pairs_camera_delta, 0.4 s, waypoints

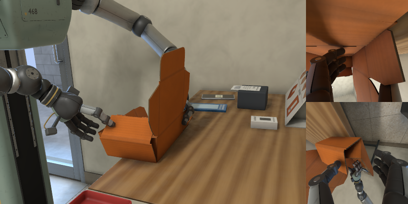R -153 72 828, 72 55 42, -64 30 71, 83, tips 0 -50 145, 23 50 147, 0 50 146, -23 50 147. L 75 66 967, -7 76 -64, 96 -11 -25, 48, tips 0 30 145, 23 -38 146, 0 -36 146, -23 -36 146. Base. Camera 1135, -5 -96 -28

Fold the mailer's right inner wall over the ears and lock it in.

R: position x=+46 y=+2 z=+1 rotation rx=+1.1 ry=+0.2 rz=+2.5 grip=+1 thumb thumb_x=+0 thumb_y=-1 thumb_z=+0 index index_x=+0 index_y=+1 index_z=+0 middle middle_x=+0 middle_y=+0 middle_z=+0 ring ring_x=+0 ring_y=+0 ring_z=-1 | L: position x=-5 y=+16 z=+6 rotation rx=+0.3 ry=+0.3 rz=-0.7 grip=-15 thumb thumb_x=+0 thumb_y=-7 thumb_z=-1 index index_x=+0 index_y=-6 index_z=+2 middle middle_x=+0 middle_y=+0 middle_z=+0 ring ring_x=+0 ring_y=+0 ring_z=+0 | base forward=+0 left=+0 turn_left=+0.0
